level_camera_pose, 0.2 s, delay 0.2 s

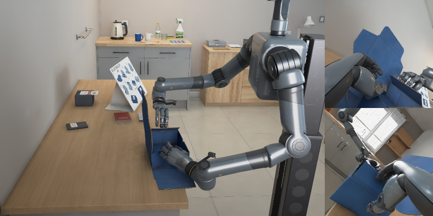R 19 623 1483, -2 83 -56, 11 -56 -82, 64, tips 17 2 124, 27 80 125, 6 86 125, -16 85 121. L 61 632 1275, -20 8 98, 89 43 15, 23, tips 21 -30 123, 26 -70 124, 6 -70 124, -15 -70 121. Base. Camera 1519, 1 34 94, 100 -3 0
R505656621498583444511444418064t500500500i500500500m500500500r500500500 L515658569480508598589543515023t500500500i500500500m500500500r500500500 B500500500

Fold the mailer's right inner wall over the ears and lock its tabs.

R505660616495594465513466407050t500506500i500491500m500492500r500492500 L515660568479508597589543515030t496506501i500501501r500499500
